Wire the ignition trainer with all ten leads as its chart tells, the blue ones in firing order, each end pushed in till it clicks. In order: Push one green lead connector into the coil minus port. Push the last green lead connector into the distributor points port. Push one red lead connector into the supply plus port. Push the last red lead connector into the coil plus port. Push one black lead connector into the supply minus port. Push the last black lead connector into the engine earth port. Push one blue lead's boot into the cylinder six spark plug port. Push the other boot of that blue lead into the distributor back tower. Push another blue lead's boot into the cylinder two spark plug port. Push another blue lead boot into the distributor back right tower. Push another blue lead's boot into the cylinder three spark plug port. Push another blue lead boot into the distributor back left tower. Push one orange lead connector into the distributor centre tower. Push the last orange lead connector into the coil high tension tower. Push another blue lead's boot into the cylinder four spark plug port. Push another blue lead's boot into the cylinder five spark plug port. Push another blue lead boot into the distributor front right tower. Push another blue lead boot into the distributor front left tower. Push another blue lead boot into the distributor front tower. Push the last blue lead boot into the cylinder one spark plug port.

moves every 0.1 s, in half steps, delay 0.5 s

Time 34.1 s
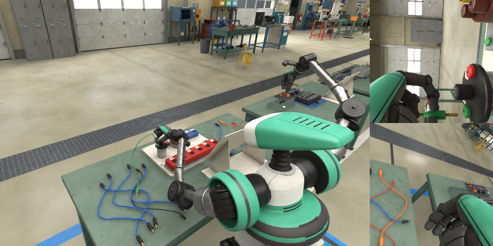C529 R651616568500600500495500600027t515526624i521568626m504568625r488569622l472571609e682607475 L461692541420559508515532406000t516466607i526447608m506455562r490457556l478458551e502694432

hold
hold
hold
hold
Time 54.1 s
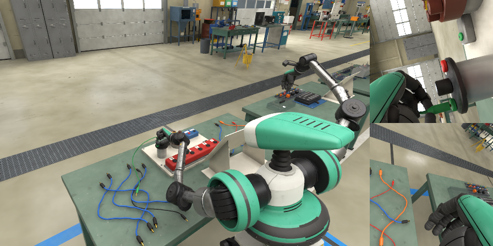C529 R651616568500600500495500600027t515526624i521568626m504568625r488569622l472571609e682607475 L462695541410544504500509400000t517460605i519445607m507455563r490458556l478458551e501693432

L500522500
hold
hold
hold
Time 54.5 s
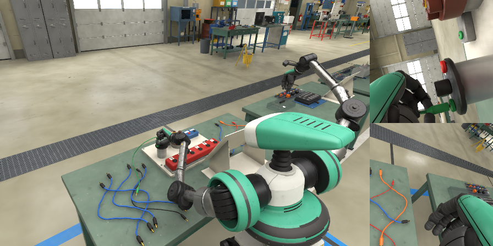C529 R651616568500600500495500600027t515526624i521568626m504568625r488569622l472571609e682607475 L462696541410544502503510401000t516460604i519445608m507455563r490457556l478458551e502693433

L501514498t503491495i502512493m500500501r500501501l500500501
L501508498t503499499i501504497m500501505r500502504
L501506498t502508501i499494499m500501509r500502507l501502504
Lt501511503i498491500m499499507r500502508l501503507
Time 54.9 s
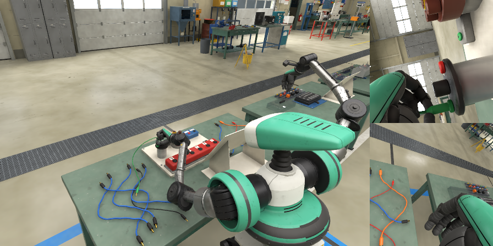C529 R651616568500600500495500600027t515526624i521568626m504568625r488569622l472571609e682607475 L462696541410543503501510401000t516460604i519445608m507455563r490457556l478458551e502693433

Lt501511503i498491500m499500506
Lt500506501i498494500m500500505r500501503
Lt500501499i499498500m500501503r500500502l500500502
Lt500499499i500501500
hold
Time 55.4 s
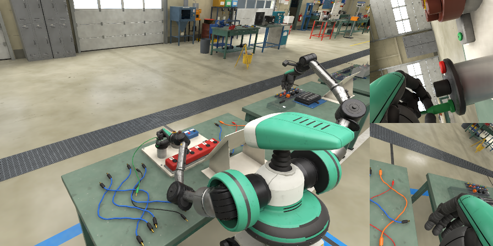C529 R651616568500600500495500600027t515526624i521568626m504568625r488569622l472571609e682607475 L462696541410544503501509400000t517464605i519441607m507456569r490459561l479459554e501693433

L498500499
hold
hold
hold
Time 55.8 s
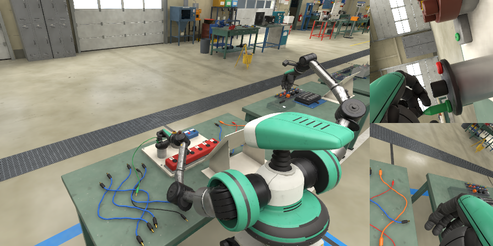C529 R651616568500600500495500600027t515526624i521568626m504568625r488569622l472571609e682607475 L462697541410544503501509400011t518471606i517434607m506457574r490460566l479461559e502693433

L502498501t499506500i499494500
L504494500t499507500
L508492502
L511492501i500498500
L509494500
L509494500
L509494500
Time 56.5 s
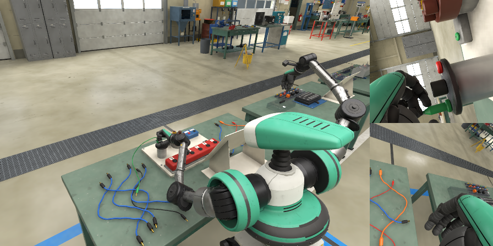C529 R651616568500600500495500600027t515526624i521568626m504568625r488569622l472571609e682607475 L462697541410544503501509400014t517474606i517432607m506457574r490460566l479461559e502693433

L509492500
L509492500
L510492502
L510492502t499506500i499494500
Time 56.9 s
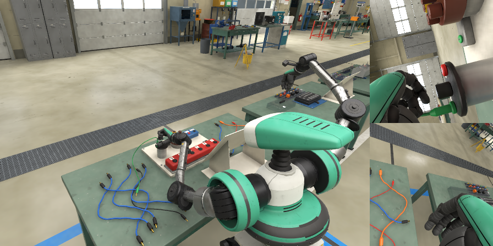C529 R651616568500600500495500600027t515526624i521568626m504568625r488569622l472571609e682607475 L464695541410544503501509400020t517478606i517429607m506456574r490460566l479461559e502693433

L508492502t498511506i498489506
L507492503t498514513i498484515
L507492503t500512515i499488515
L509492504t500507511
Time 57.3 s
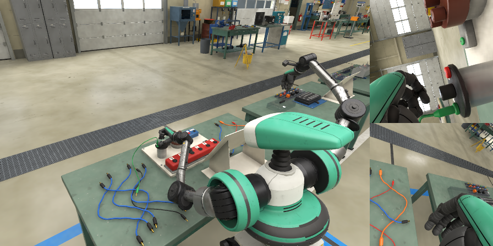C529 R651616568500600500495500600027t515526624i521568626m504568625r488569622l472571609e682607475 L466694541410544503501509400020t517478606i517429607m506456574r490460566l479461559e503693434

L509490504t500503505
L507490503t500500501
L505492503t500501500
L507492503
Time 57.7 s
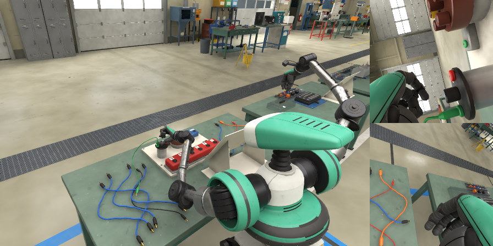C529 R651616568500600500495500600027t515526624i521568626m504568625r488569622l472571609e682607475 L468692542410544503501509400040t515490616i515414619m506456574r490460566l479461559e503692435

L507492503
L507492503
L507492503
L507490503
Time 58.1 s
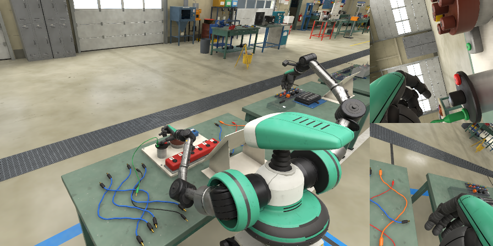C529 R651616568500600500495500600027t515526624i521568626m504568625r488569622l472571609e682607475 L470690543410543503501509400046t515494623i515411624m506456574r490460566l479461559e504691436

L507490503
L507492503
L507492503
L507492503
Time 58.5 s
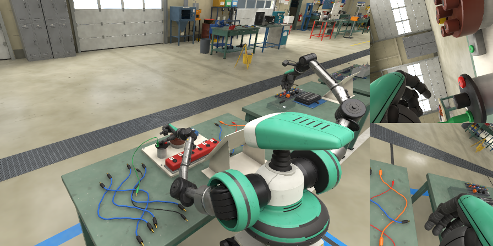C529 R651616568500600500495500600027t515526624i521568626m504568625r488569622l472571609e682607475 L471689543410544503501509400047t515496623i515411624m506456574r490460566l479461559e505691437

L509492504
L507492503
L505490504
L505488504
